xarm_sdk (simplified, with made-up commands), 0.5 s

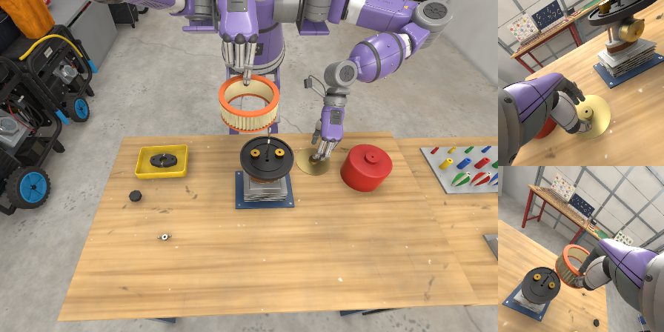R 520 -48 351, 17 0 -98, 98 0 17, 0, tips 15 38 125, 16 57 126, 7 45 63, -10 43 56. L 458 174 52, 0 -14 -99, -100 -1 0, 44, tips 15 -17 124, 24 -76 125, 6 -77 125, -10 -40 66. Base. Camera 939 -57 631, -59 2 -81, 3 100 1
right.set_servo_cartesian([519.7, -48.4, 351.4, 170.0, 0.0, 90.3])
right.set_gripper_position(0)
right.move_thumb(15.3, 37.7, 124.5)
right.move_index(15.9, 56.9, 125.6)
right.move_middle(6.8, 45.1, 62.6)
right.move_ring(-9.9, 42.7, 56.3)
left.set_servo_cartesian([457.8, 173.6, 52.3, 179.8, -8.0, -89.6])
left.set_gripper_position(392)
left.move_thumb(15.0, -17.3, 124.2)
left.move_index(23.7, -76.3, 125.2)
left.move_middle(6.4, -77.0, 125.2)
left.move_ring(-9.8, -40.3, 65.8)
base.move(0.0, 0.0, 0.0)

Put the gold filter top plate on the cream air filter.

right.set_servo_cartesian([519.0, -1.3, 267.9, 169.7, -0.1, 90.3])
right.move_thumb(17.5, 48.6, 121.2)
right.move_index(17.8, 45.5, 121.7)
right.move_middle(6.8, 45.1, 62.4)
right.move_ring(-9.8, 41.9, 56.6)
left.set_servo_cartesian([457.8, 173.3, 52.6, 179.8, -8.1, -89.5])
left.set_gripper_position(389)
left.move_thumb(15.1, -17.1, 124.2)
left.move_index(23.7, -76.7, 125.2)
left.move_middle(6.4, -75.9, 125.2)
left.move_ring(-9.8, -40.3, 66.0)
base.move(-0.1, -0.2, 0.0)
